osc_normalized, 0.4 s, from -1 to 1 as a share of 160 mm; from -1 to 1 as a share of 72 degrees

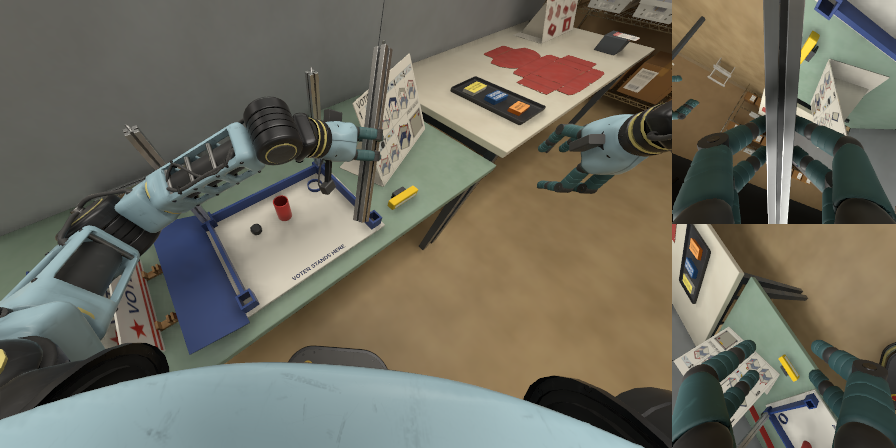R 487 -398 311, 52 -7 -85, -85 0 -52, 56, tips 19 -37 131, 19 36 131, -19 36 131, -19 -36 131. L 519 -37 310, 56 -66 -50, 51 75 -42, 19, tips 19 14 130, 19 -21 131, -19 -22 130, -19 13 131. Base. Camera 124 3 609, 55 4 -83, 7 -100 0

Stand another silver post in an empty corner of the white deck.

[0.000, 0.000, 0.000, 0.000, 0.000, 0.000, -0.02, 0.000, 0.000, 0.000, 0.000, 0.000, 0.000, 0.000, 0.000, 0.000, 0.000, 0.000, 0.000, 0.041, -0.290, -0.169, 0.066, -0.335, -0.097, 0.93, 0.000, 0.000, 0.000, 0.000, 0.000, 0.000, 0.000, 0.000, 0.000, 0.000, 0.000, 0.000, 0.000, 0.000, 0.000]
